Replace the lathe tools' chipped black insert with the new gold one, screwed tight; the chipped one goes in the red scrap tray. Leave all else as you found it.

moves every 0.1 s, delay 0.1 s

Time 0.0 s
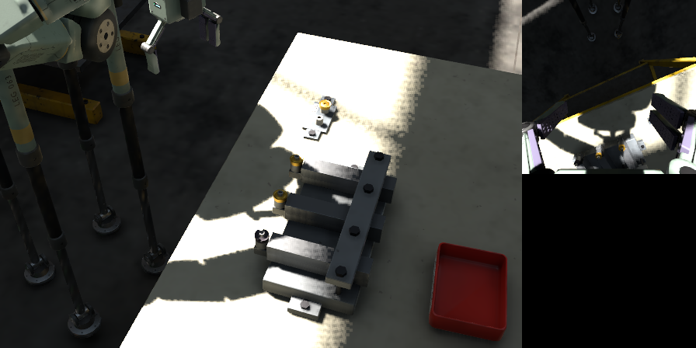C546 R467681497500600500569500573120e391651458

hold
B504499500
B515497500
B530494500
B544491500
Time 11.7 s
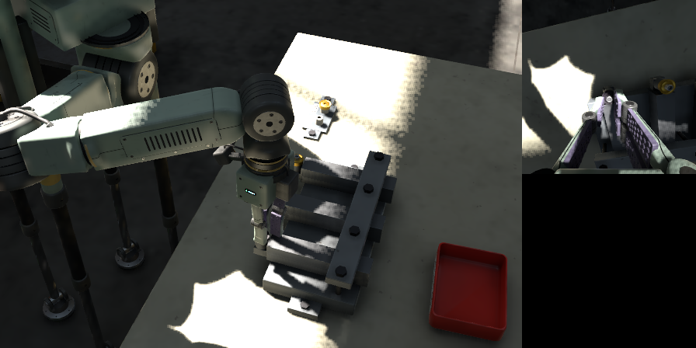C546 R505708418500600500559500581016e416664416

R496500498500561500500e494487507
R497500499500560500500e496496503
R497501500500559500500e496503500
R497500501499560500500e495496503
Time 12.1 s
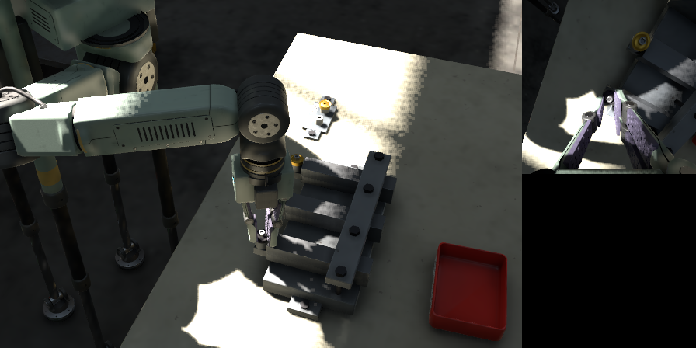C546 R504708417500600500600500505016e414659419

R497500502500559500500e496500501
R497500502500559500500e497501500
R498501502500560500500e497502500
R499500503500560500500e499497502
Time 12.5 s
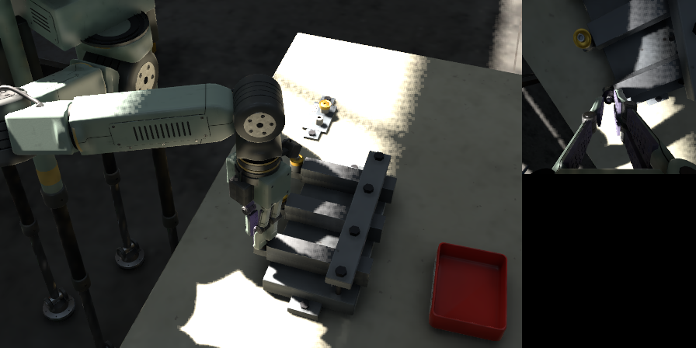C546 R502709418500600500567500425016e413658419

R500500504500560500500e499496502
R500500504500560500500e500500500
R501500503500560500500e500500500
R502500503500559500500e501502499
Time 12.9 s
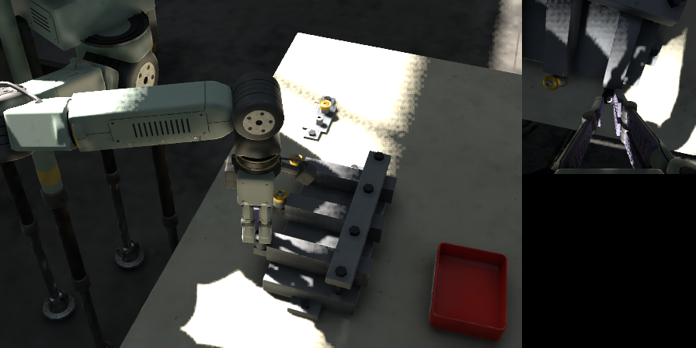C546 R502709419500600500482500402016e412658420

R502500503500559500500e502503498
R503500502500559500500e502499500
R503500501500559500500e503500499
R503500500500559500500e504503497
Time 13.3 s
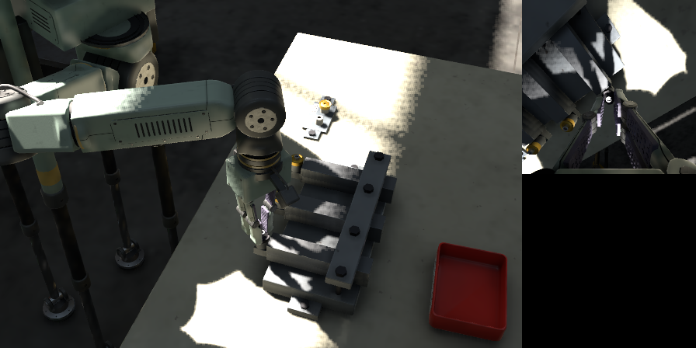C546 R503709420500600500412500452016e413658420

R503500500500559500500e504502498
R503500499500560500500e504502498
R503500499500547500500e504503498
R501500499500522500500
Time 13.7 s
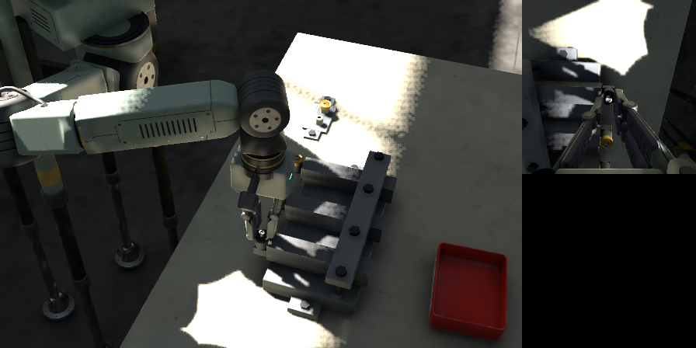C546 R504709420500600500408500538016e414659419

R500500500500506500500
hold
hold
hold
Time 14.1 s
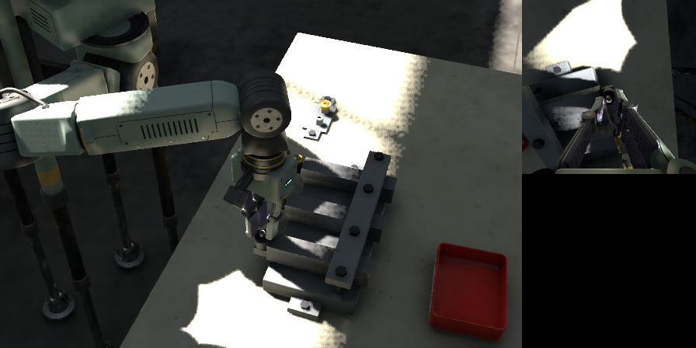C546 R505709420500600500417500556016e415659419

R500500500500500500484
hold
hold
hold
hold
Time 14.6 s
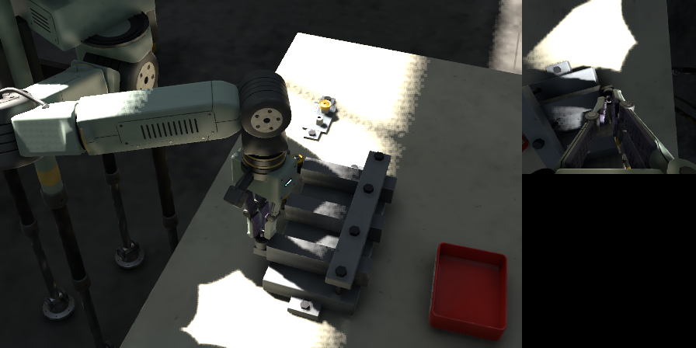C546 R505709420500600500417500556008e415659419

hold
R500500500500497500500
R499500501500482500500
R498500501500466500500
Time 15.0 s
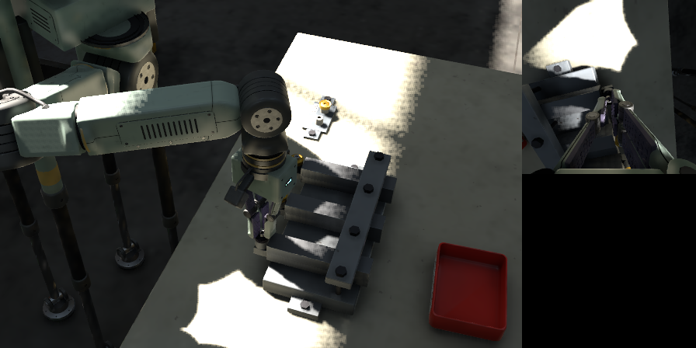C546 R505709420500600500414500551008e415659419

R497500501500453501500e502522491
R497500500500444501500e502520492
R496500500500440500500e498507498
R496500499500440500500e497503500
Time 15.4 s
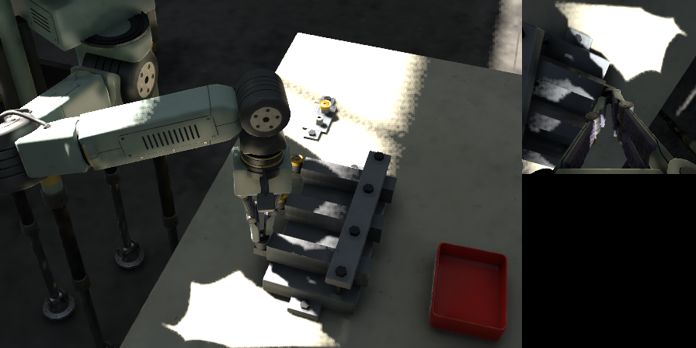C546 R503709421500600500402500481008e416666416

R497500498500440500500e497500501
R497500498500440500500e498497502
R498500497500440500500e498499501
R498500497500441500500e499499501
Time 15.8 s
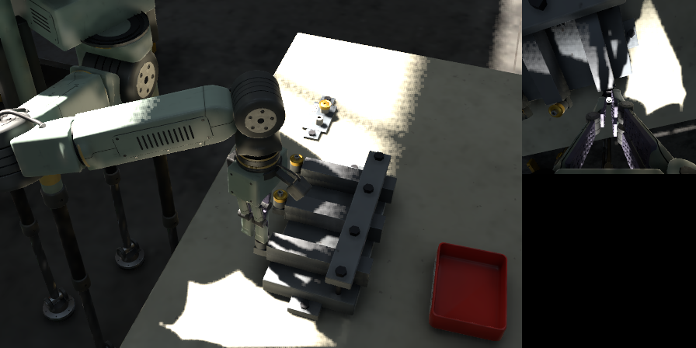C546 R502709420500600500454500411007e414666416

R499500497500440500500e501500500
R500500497500440500500e501500500
R501500497500441500500e502501499
R501500497500440500500e502496501
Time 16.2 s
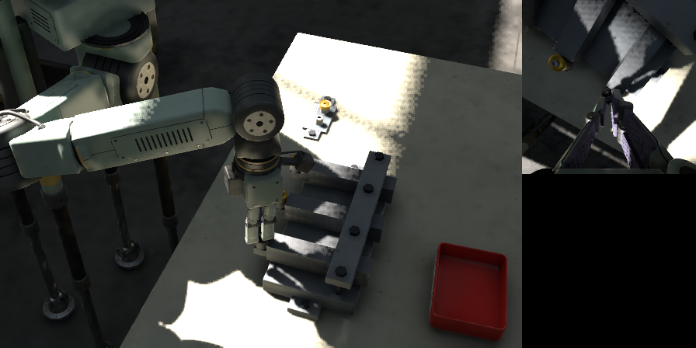C546 R502708418500600500539500408007e414667416

R502500497500439500500e503500499
R503500498500439500500e503498500
R503500499500441500500e504502498
R503500499500441500500e504500499
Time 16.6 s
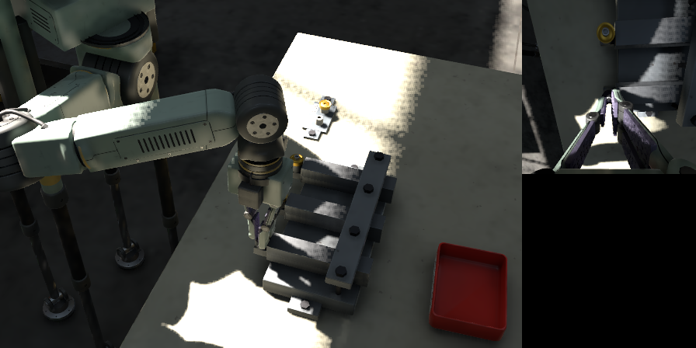C546 R503708417500600500597500474007e415666416

R503500500500440500500e504500499
R503499501500440500500e503500499
R503499502500439500500e503501499
R502499502500439500500
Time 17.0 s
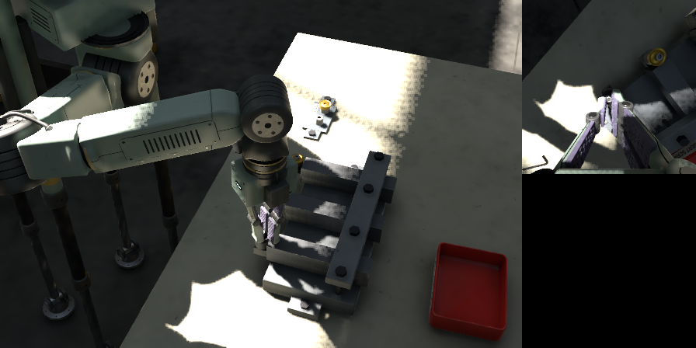C546 R505708418500600500581500559007e416667415

R502499503500440500500e504513495
R501499503500445500500e501501499
R501499502500464500500
hold
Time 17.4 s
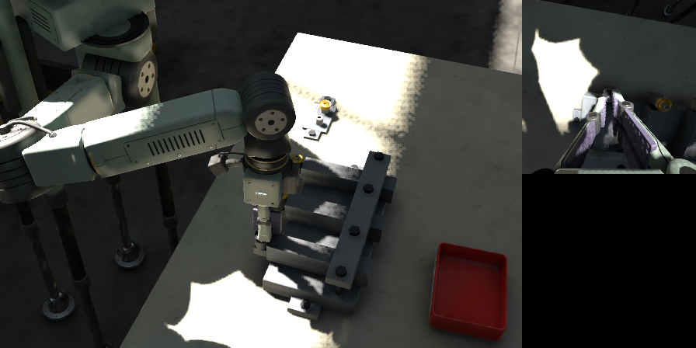C546 R505708419500600499511501599007e418669414

hold
hold
R500500500500500500510
R500500500500500500508
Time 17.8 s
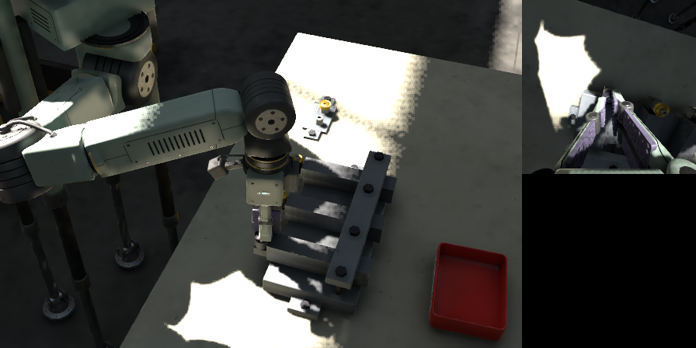C546 R505708419500600499507501600008e418669414

R500500500
hold
R500500499500509500500e498494502
R499500498500526500500
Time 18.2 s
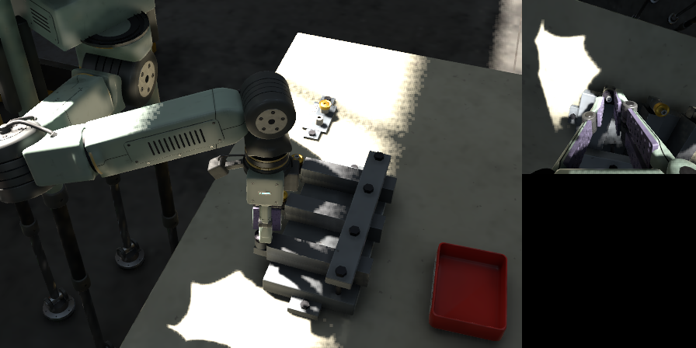C546 R505708419500600499508501600016e418669414

R499500498500542500500
R499500498500552499500
R498500498500558499500e493479510
R497500498500561500500e494481509
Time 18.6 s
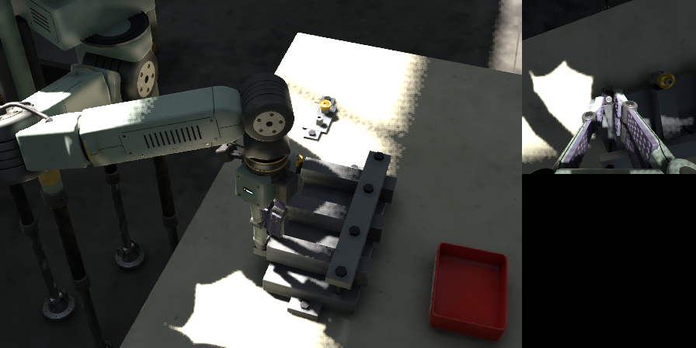C546 R505708418500600500568500574016e416663416

R496500499500559500500e497493504
R497500499500560500500e496496503
R497500500500559500500e496499502
R497500501500560500500e497502500
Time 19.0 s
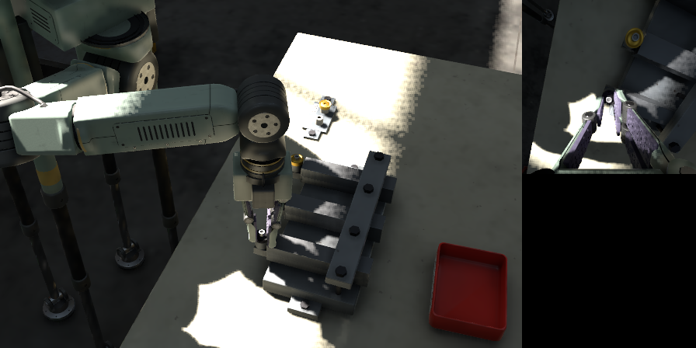C546 R504708417500600500600500494016e414658419

R497501501500560500500e496499501
R497500502500559500500e496499501
R498500503500560500500e496496503
R499500503500560500500e498500501
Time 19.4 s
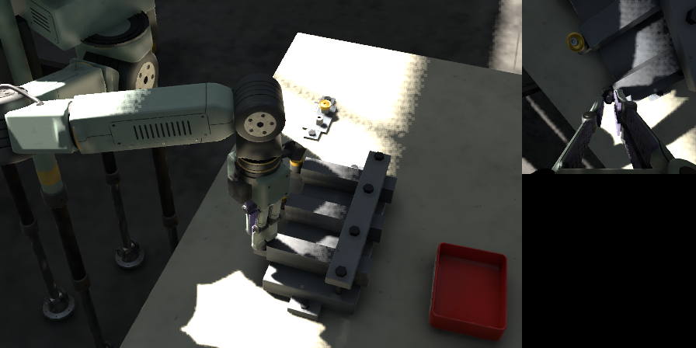C546 R502708418500600500557500418016e413658419

R499500503500559500500e499500501
R500500503500561500500e500500500
R501500503500561500500e501501499
R502500503499560500500e501499500
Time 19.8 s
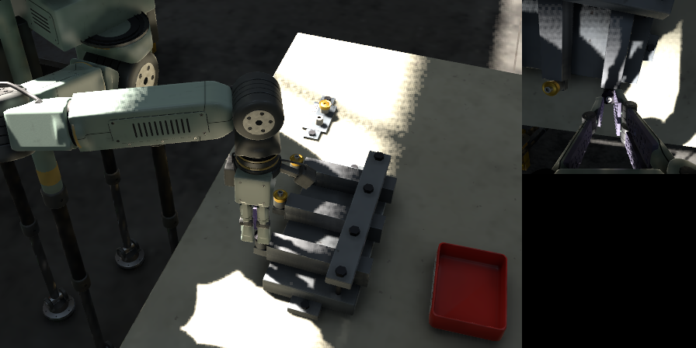C546 R502708419500600500471500404016e412657420

R502500503499559500500e502501499
R503499503500560500500e503502498
R503500501500560500500e503501498
R503501500500560500500e503502498
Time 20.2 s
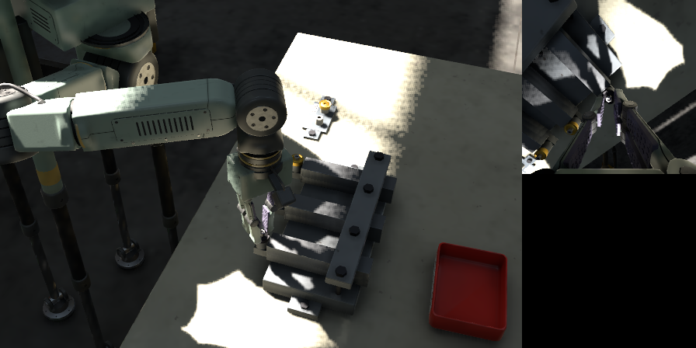C546 R503708421500600500408500462016e413658420

R504500500500560500500e503498500
R504500500500561500500e503501499
R502500499500547500500e502501499
R501500499500523500500
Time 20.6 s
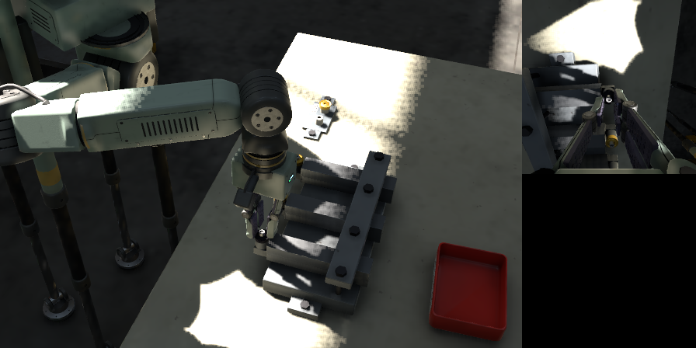C546 R505709421500600500411500546016e415658419

R500499499500506500500
R500500500
hold
R500500500500499500484
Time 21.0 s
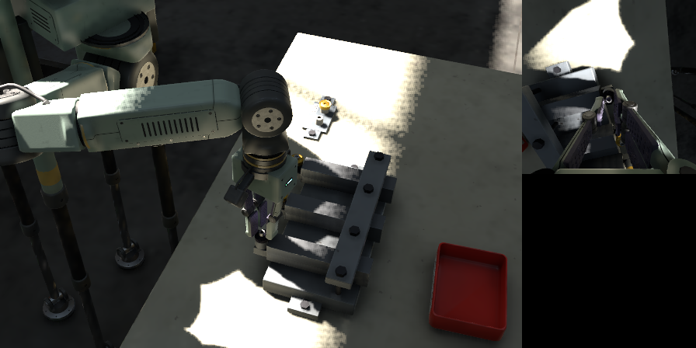C546 R505708420500600500417500556016e415658419

hold
hold
hold
hold
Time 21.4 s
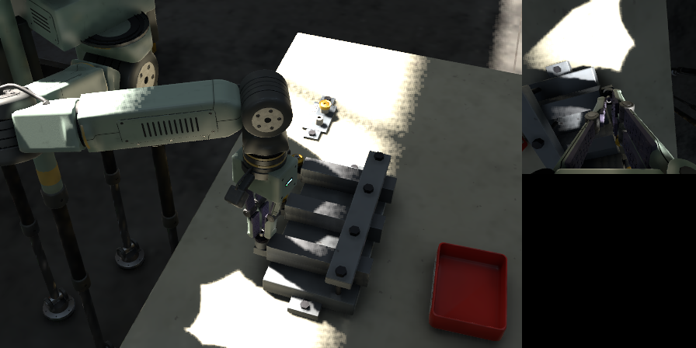C546 R505708420500600500417500555009e415658419

hold
hold
hold
R500500501500491500500
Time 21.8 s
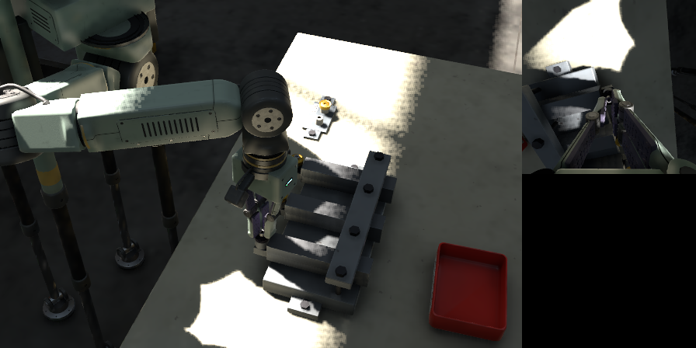C546 R505708420500600500417500555008e415658419

R499500501500474500500
R498500501500459500500
R497500501500448500500
R496500500500441500500
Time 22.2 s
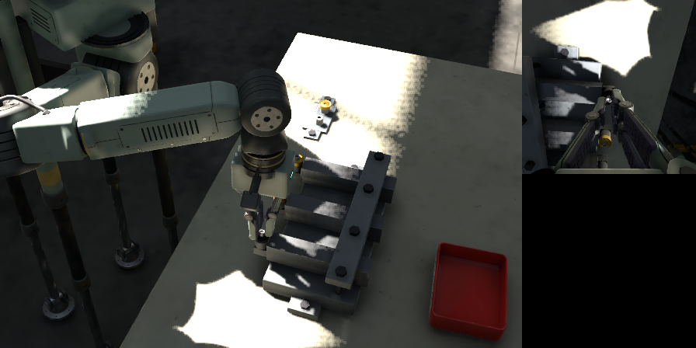C546 R504708421500600500401500514008e415661418

R496500500500440500500e498511497
R497500499501442500500e497500501
R497500498501440500500e497499501
R498500498500441500500e498501500
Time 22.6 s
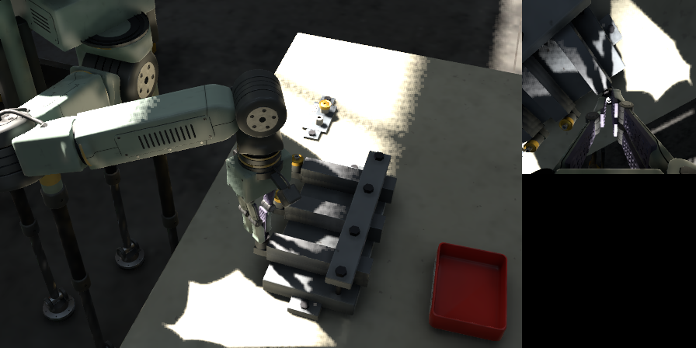C546 R503708420500600500427500432008e414666416

R498500497500440500500e499501500
R499500497500440500500e499501500
R500500497500440500500e500500500
R500500497500441500500e500497501
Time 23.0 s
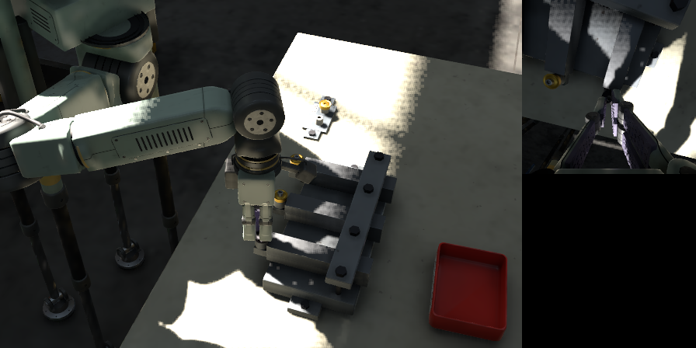C546 R502708419500600500507500400008e414667416

R501500497500439500500e502501499
R502500497500440500500e502499500
R502500498500440500500e503501499
R503500498500439500500e502498500
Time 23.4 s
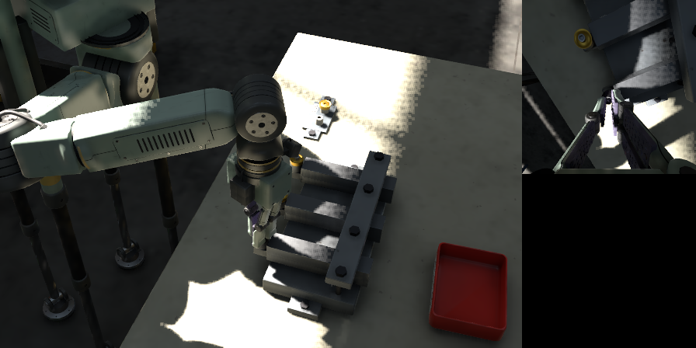C546 R503708418500600500582500443008e414666416

R503500499500440500500e505502498
R503500500500441500500e502498500
R503500501500441500500e503501499
R503500501500441500500e502501499
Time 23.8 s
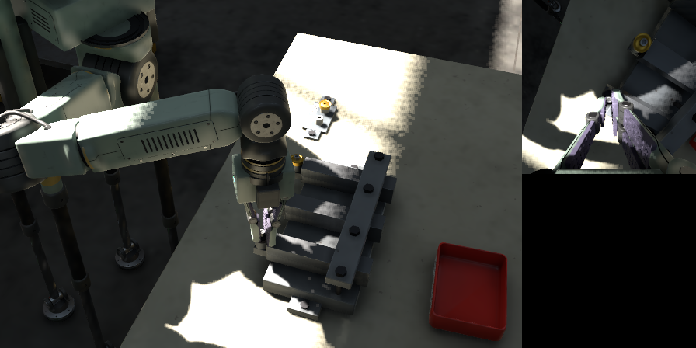C546 R504708417500600500596500529008e416666416

R503500502500439500500e503503498
R502500503500440500500
R502500503500439500500e505516494
R501500502501454500500
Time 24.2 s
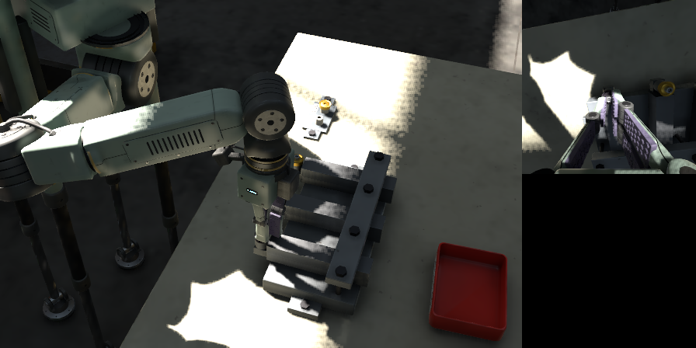C546 R505708418500600499537501593008e418669414

R500500501501477500500
hold
R500500500
R500500500500500500500
R500500500500500500510
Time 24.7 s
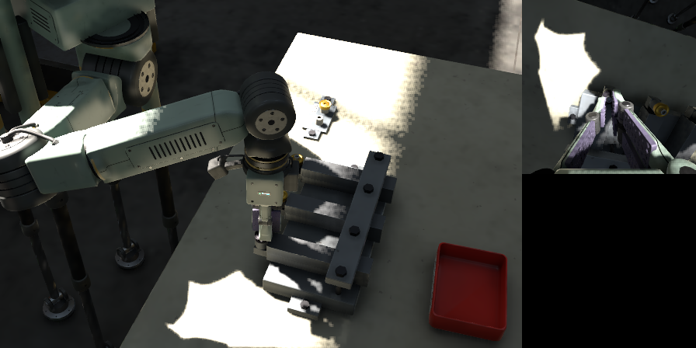C546 R505708419500600500507500600008e419672413

R500500500500500500507
hold
hold
R500500500500509500500
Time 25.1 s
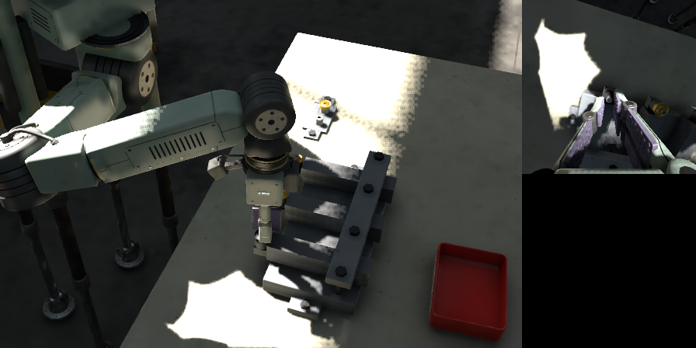C546 R505708419500600500507500600015e419672413

R500500499500526500500
R499500498500542500500
R498500497500553500500
R498500497500558500500e492478509
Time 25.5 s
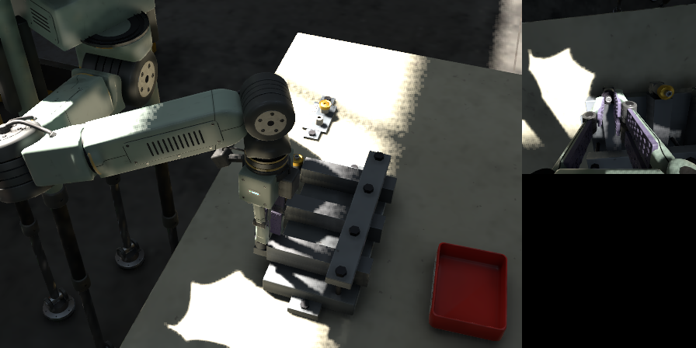C546 R505708418500600500550500587015e418669414

R498500498500559500500
R497500499500559500500
R496500499500560500500e494489506
R496500500500560500500e495494504
